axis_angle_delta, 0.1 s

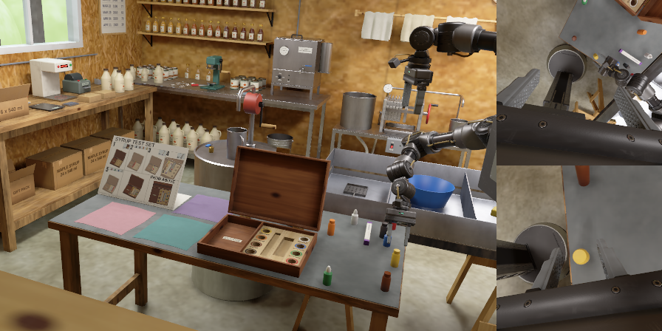R 367 -208 107, 14 55 -82, 97 -24 0, 51. L 452 -70 654, 0 0 -100, 0 -100 0, 110. Base. Camera 956 1395 924, 0 -95 -32, -100 -2 6

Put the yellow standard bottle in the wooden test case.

right position: -0.3 -0.1 -2.1
left position: 0.0 0.0 0.0
